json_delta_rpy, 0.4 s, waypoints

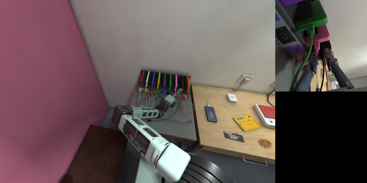R 660 -39 87, 85 -53 -1, 1 0 100, 22. Base. Camera -4 154 786, 63 16 -76, 24 -97 0

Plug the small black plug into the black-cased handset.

{"arm": {"position": {"x": -9.9, "y": 4.6, "z": 2.6}, "rotation": {"roll": 0.1, "pitch": 0.0, "yaw": 0.0}}, "base": {"forward": 0.1, "left": 0.0, "turn_left": 0.0}}
